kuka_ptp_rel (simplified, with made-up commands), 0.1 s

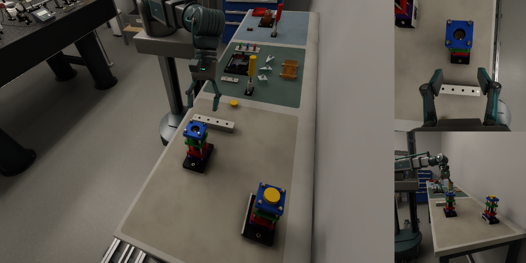R joints -45 99 67 69 -19 -75 -139, 577 432 156, 49 6 -87, 10 -99 -1, 67. Torso joints 653. Camera 1010 624 572, -59 -30 -75, -37 93 -8

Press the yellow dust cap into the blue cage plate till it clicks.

PTP_REL {A1 -1.73, A2 -0.98, A3 -8.6, A4 -8.6, A5 -1.07, A6 1.68, A7 1.00}
GRIP(50.3)
